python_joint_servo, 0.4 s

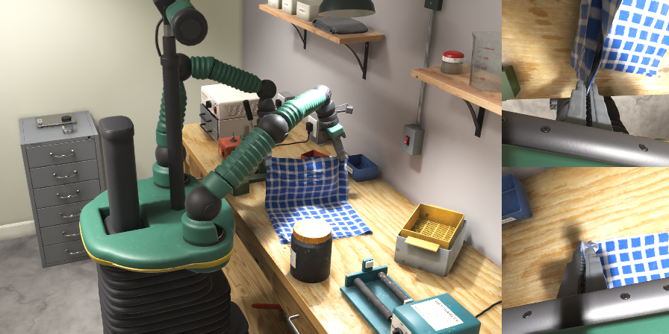R joints -10 50 39 49 -44 73 45, 661 39 1097, 37 -3 -93, -8 -100 0, 5. L joints 10 2 21 112 10 66 -3, 390 91 1094, -3 -17 -99, -18 -97 17, 3. Torso joints 636. Base. Camera -355 -1656 1964, 33 84 -42, 93 -36 0
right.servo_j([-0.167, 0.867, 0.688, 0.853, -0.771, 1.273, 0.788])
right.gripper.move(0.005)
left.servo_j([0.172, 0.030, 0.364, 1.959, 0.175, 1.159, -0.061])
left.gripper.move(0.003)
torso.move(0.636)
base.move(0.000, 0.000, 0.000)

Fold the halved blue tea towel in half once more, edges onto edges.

right.servo_j([-0.164, 0.870, 0.688, 0.848, -0.768, 1.278, 0.787])
right.gripper.move(0.000)
left.servo_j([0.167, 0.030, 0.368, 1.956, 0.175, 1.159, -0.051])
left.gripper.move(0.000)
